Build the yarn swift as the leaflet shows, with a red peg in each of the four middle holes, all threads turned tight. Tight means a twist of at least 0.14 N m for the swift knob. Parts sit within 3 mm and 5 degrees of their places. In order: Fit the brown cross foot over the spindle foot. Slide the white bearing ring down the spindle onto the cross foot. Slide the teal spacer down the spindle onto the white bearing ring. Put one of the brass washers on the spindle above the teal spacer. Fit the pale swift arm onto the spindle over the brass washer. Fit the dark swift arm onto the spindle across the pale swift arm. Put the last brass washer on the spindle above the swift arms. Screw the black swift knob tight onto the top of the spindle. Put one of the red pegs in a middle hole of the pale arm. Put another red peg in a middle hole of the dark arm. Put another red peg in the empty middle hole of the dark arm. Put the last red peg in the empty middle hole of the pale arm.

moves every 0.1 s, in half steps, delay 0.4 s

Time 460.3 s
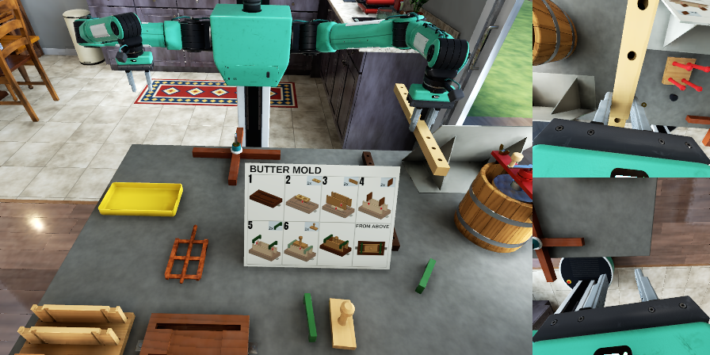C541 R388623517500600500401500485046e325593580 L606611448501600499401501516030e623572539

L385498552501532503500e489494489
L385498552502532501500e483492483
L384500551502532501500e476486478
L384500551502532501500e471484474
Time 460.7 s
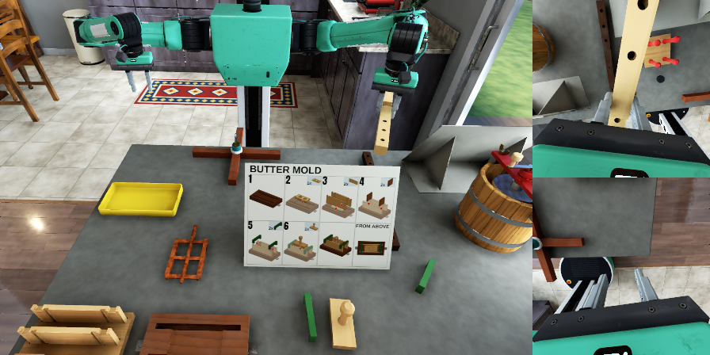C541 R388623517500600500401500485046e325593580 L581609459501600499408501540030e624570541

L385500552502532501500e467484470
L385500554501532503500e460484465
L385498554501532503500e454484463
L385498554502534501500e446482458
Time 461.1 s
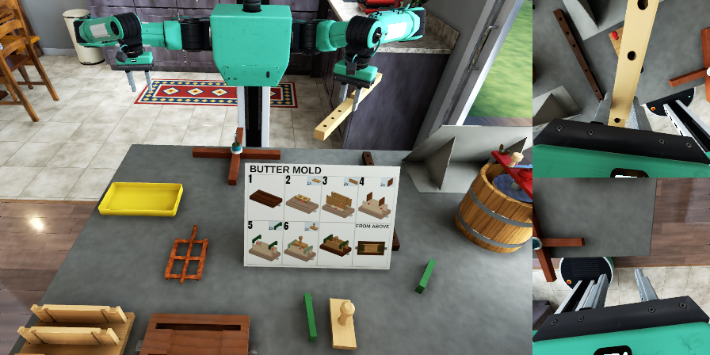C541 R388623517500600500401500485046e325593580 L556609470501600499421502561030e619567537

L384500551502534501500e438482455
L385500552501532503500e433482457
L387498555499532502500e427484457
L387498553500532500500e420484456
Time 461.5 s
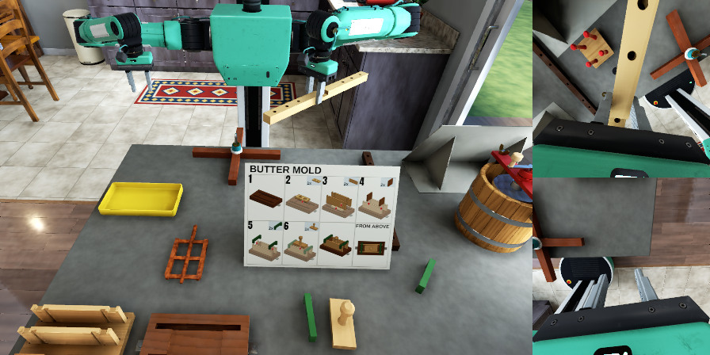C541 R388623517500600500401500485046e325593580 L531609481501600499438501579030e610562529

L387498553502532501500e412484457
L387498553502532501500e407486462
L387500553501532503500e404490465
L387504553499532502500e398492469
